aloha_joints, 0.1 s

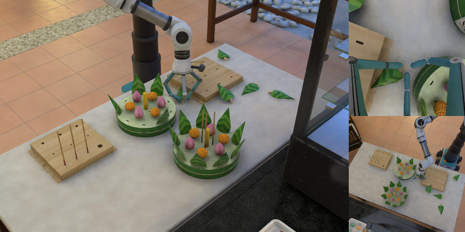R joints 77 42 -109 83 69 -60 148, 664 -324 1, 17 -12 -98, -13 -99 10, 23, tips 0 -18 167, 16 9 167, -15 9 167. Torso joints 457. Base. Camera 1703 -1269 1056, -59 51 -62, 66 75 -1
[1.350, 0.736, -1.908, 1.450, 1.199, -1.046, 2.590, 0.13, 0.000, -0.018, 0.167, 0.016, 0.009, 0.167, -0.015, 0.009, 0.167, 0.457, 0.000, 0.000, 0.000]

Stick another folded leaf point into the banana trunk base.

[1.341, 0.730, -1.910, 1.442, 1.194, -1.042, 2.591, 0.13, 0.000, -0.018, 0.167, 0.016, 0.009, 0.167, -0.015, 0.009, 0.167, 0.457, 0.000, 0.000, 0.000]
